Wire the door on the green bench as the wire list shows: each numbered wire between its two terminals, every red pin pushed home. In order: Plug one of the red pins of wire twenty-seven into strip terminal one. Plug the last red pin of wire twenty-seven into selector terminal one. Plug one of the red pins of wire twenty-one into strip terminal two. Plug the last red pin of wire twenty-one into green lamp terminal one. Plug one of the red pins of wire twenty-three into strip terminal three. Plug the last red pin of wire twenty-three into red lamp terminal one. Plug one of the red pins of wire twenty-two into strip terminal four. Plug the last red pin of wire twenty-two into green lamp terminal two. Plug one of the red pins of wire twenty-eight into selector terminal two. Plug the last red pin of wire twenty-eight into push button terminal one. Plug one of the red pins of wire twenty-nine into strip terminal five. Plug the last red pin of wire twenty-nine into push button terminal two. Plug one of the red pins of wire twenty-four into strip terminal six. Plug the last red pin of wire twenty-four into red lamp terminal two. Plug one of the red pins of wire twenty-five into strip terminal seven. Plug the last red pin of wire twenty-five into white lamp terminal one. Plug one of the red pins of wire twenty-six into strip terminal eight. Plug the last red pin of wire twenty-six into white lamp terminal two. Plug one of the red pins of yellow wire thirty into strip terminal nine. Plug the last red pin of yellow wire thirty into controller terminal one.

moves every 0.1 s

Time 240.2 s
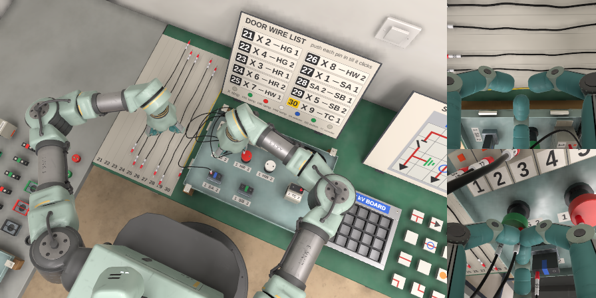C574 R501774324483599502527506404000t500490631i505503631m493506632e561711274 L454772339500600500490500599018t500517632i515492633m485491633e385723327

hold
hold
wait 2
R500503498t500511492i485492487m516490486 L500502500500508500500
R500499498t500502499i497498498m503498498 L500506500500516500500
R500498498t500499500i501501500m499500500 L500508500500521500500e501502500
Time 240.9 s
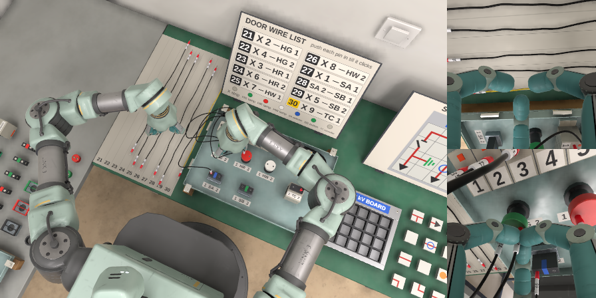C574 R501774324483599501527506404000t500490632i505502631m493506632e561710274 L454773340501600500498500600018t500517632i515492633m485491633e385723327

R500498498t500497500i502501500m498501500 L501508499500522500500e500505499
Rt500496500i504502500m497502500 L501508498500522500500e502503500
R500495498t500499500i501500500m499500500 L501507498501523500500
R501485498t500494500i508505500m493503500 L501508498501523500500
R502473498t500486501i515509501m486507500 L501508499500523500500
